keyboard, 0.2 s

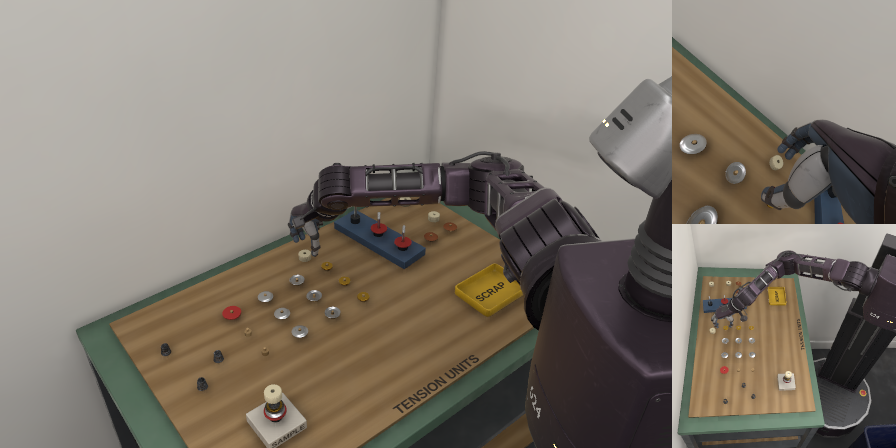R -74 740 970, 0 100 0, -56 0 83, 44, tips 13 11 105, 20 67 105, 5 68 105, -8 34 56, -18 33 49. Base. Camera 837, -1 58 81, 100 2 0

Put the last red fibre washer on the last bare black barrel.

> a35 f6 s28 q5 little 0 0 1
